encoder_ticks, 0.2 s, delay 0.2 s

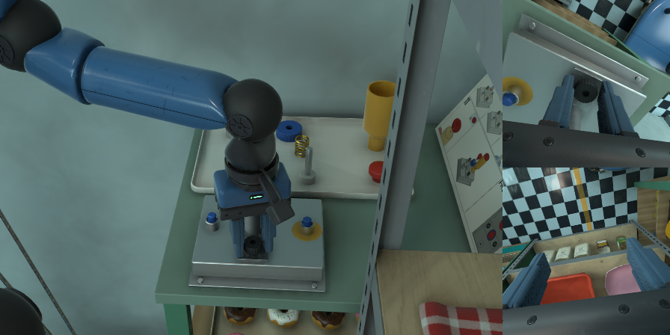R joints 20 -12 119 0 -107 -20, 341 -310 161, 0 0 -100, 0 100 0, 94. L joints -16 7 81 0 -88 123, 461 108 62, 0 0 -100, -95 -30 0, 32. Torso joints 845. Base. Camera 518 -504 682, -7 78 -62, 100 9 -1
2275,1915,3400,2048,828,1821,94,1868,2125,2973,2047,1046,3452,32,845,0,0,2048

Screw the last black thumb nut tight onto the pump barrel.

2275,1915,3400,2048,828,1821,94,1868,2126,2972,2047,1044,3933,0,845,0,0,2048
